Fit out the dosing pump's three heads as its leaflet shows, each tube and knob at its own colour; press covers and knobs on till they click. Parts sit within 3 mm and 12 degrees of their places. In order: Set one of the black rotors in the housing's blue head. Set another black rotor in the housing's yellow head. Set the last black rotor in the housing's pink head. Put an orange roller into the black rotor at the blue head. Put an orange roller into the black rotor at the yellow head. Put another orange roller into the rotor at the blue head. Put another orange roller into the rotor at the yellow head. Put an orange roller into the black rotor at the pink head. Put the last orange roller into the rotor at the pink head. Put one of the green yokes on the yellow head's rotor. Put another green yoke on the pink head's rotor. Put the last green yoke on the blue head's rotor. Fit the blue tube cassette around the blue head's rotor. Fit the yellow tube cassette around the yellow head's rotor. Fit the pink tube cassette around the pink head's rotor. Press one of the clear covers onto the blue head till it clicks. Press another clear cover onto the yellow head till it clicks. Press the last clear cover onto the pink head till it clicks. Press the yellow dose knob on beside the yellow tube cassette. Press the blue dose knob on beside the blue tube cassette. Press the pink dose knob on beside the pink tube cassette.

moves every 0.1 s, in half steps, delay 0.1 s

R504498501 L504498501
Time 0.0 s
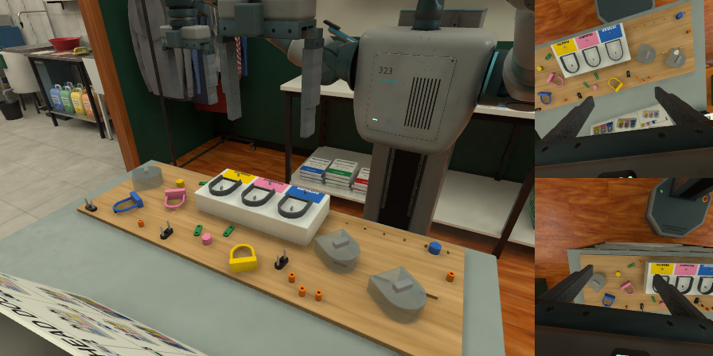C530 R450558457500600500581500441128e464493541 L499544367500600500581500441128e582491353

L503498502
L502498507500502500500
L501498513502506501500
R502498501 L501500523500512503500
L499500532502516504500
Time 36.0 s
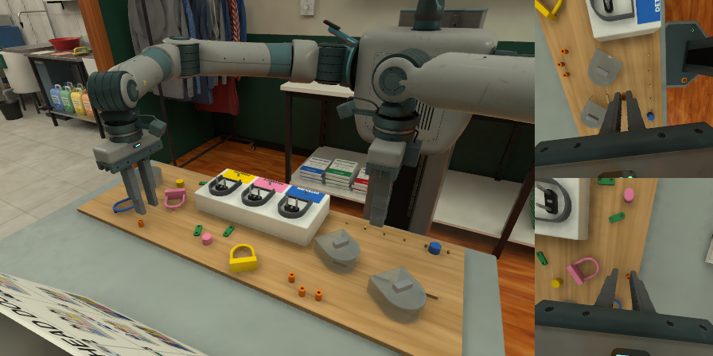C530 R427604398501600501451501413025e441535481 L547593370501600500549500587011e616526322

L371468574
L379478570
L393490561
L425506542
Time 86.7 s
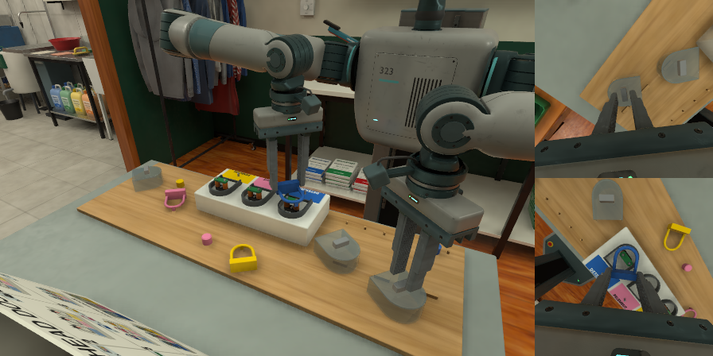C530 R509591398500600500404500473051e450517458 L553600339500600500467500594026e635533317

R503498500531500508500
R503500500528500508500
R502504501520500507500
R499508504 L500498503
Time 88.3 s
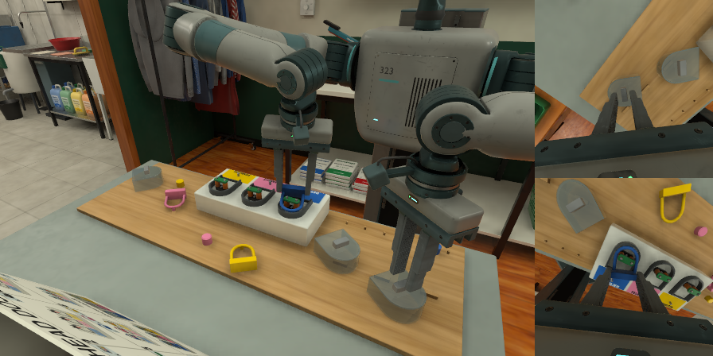C530 R513594398499598521402494521051e456514445 L553600339500600500467500594026e635533317

R512500497499540504500
R510498497498536503500
R508500499494524501500
R504502501493514500500
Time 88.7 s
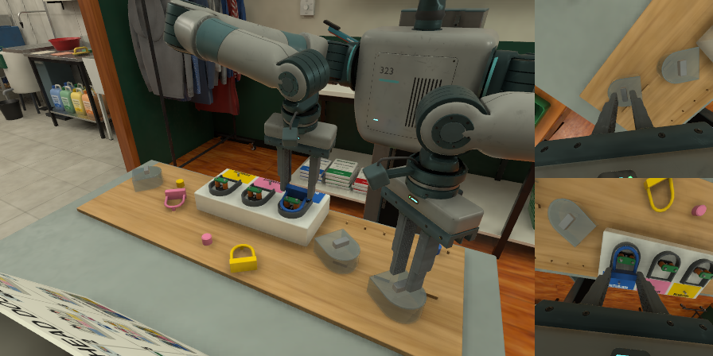C530 R515594397501598522411491544051e457513444 L553600339500600500467500594026e635533317

R502504504487506501500
R500506503479502502500
R501506506475498504500
R501508506473498503500
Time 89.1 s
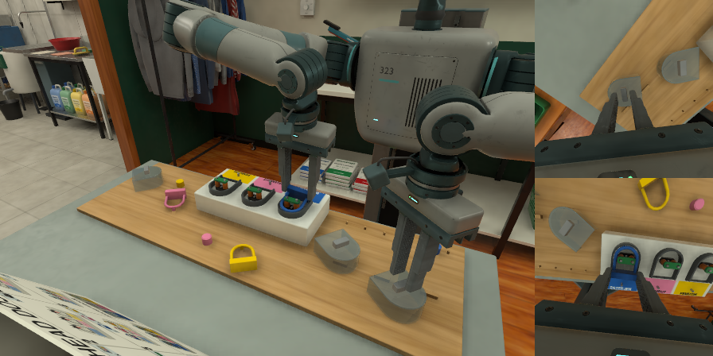C530 R515595397502599514414494550051e455513448 L553600339500600500467500594026e635533317

R502508504479498502500
R500508503486498502500
R500510503
R500510503
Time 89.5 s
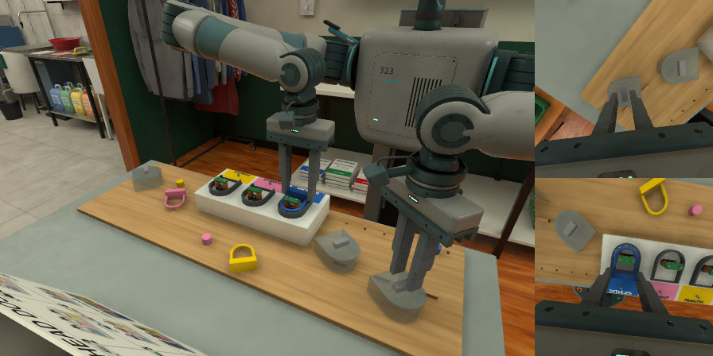C530 R515596398500600501413500549051e453513453 L553600339500600500467500594026e635533317

hold
hold
R502498501
hold
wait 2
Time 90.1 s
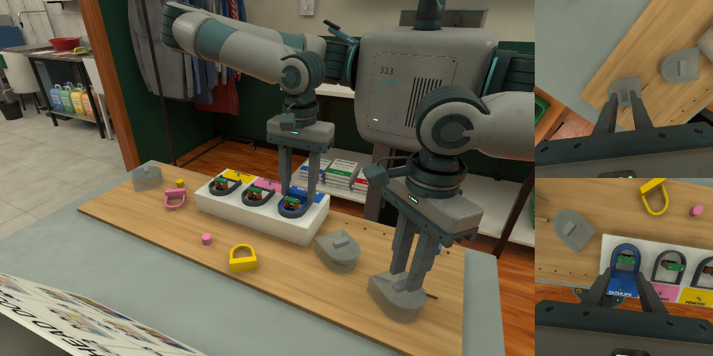C530 R515598398500600500413500549051e453514453 L553600339500600500467500594026e635533317

hold
hold
R500498503500500500510
R500498503500500500507
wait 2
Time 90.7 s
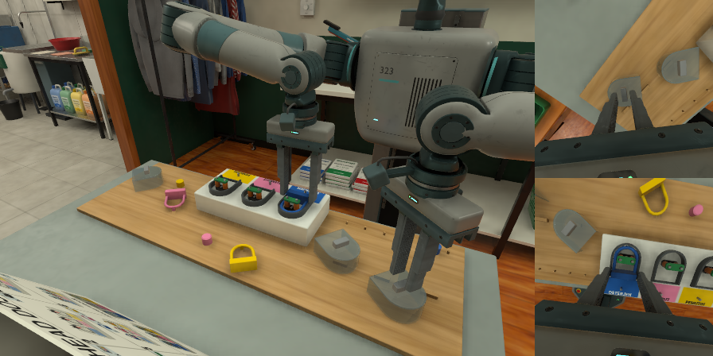C530 R515598398500600500413500549058e453514453 L553600339500600500467500594026e635533317

R502490501
R502470501
R494446491498494499500
R479426475498486499500
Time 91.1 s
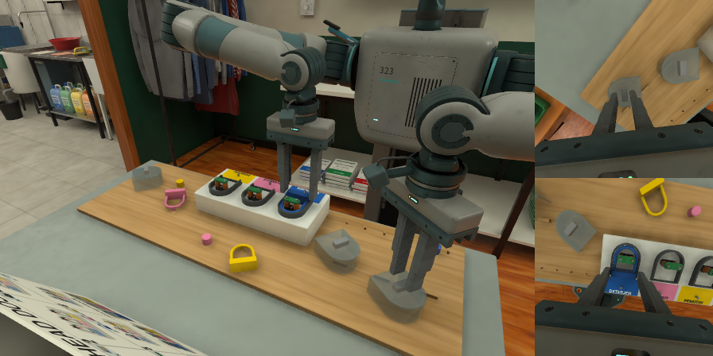C530 R515593397500600500412500548058e453512454 L553600339500600500467500594026e635533317

R456432448500472500503
R431464418500456500500
R415508396500446500508e504536464
R408544385500442500500
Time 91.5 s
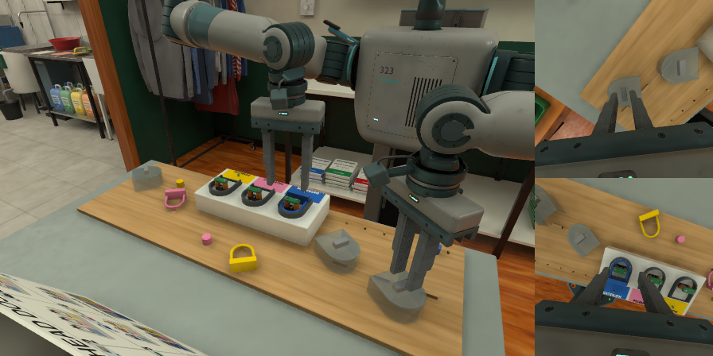C530 R506585387501600500405501531066e453510454 L553600339500600500467500594026e635533317

R408568388499444502500
R415582396498446503500
R431584415498454503500
R450576439498468503500
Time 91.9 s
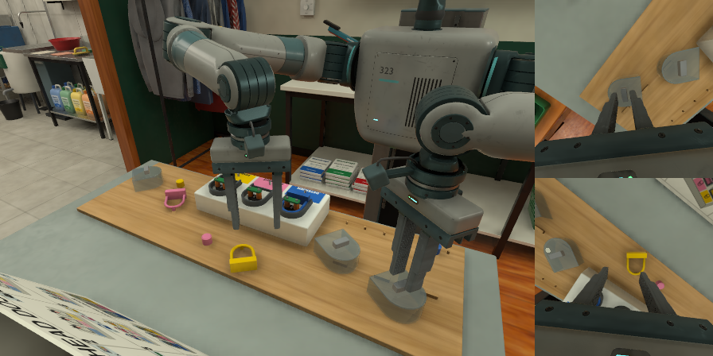C530 R489599366501600501400501495066e455524443 L553600339500600500467500594026e635532317

R470556466496480502500
R486532485
hold
R500502500499500502500
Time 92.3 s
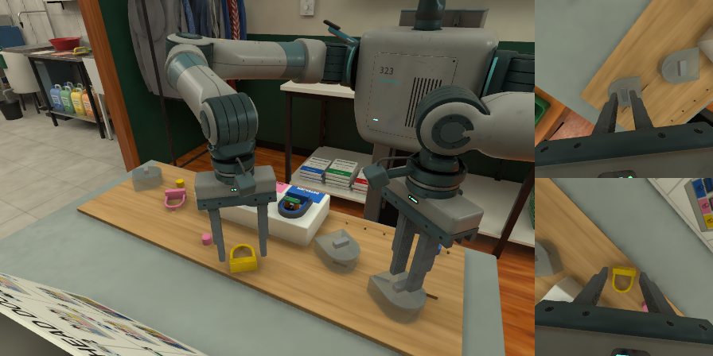C530 R485606361501600500401501486066e455529441 L553600339500600500467500594026e635532317

hold
hold
R500508503
R500518503
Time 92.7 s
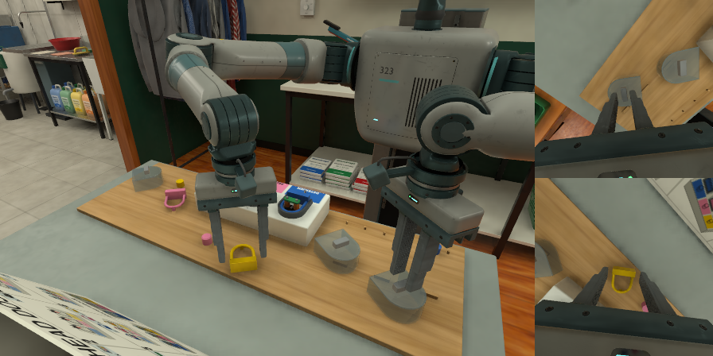C530 R485607361500600500401500486066e455529440 L553600339500600500467500594026e635532317

R500524503
R500524503
R502516501
R502506501500500500475
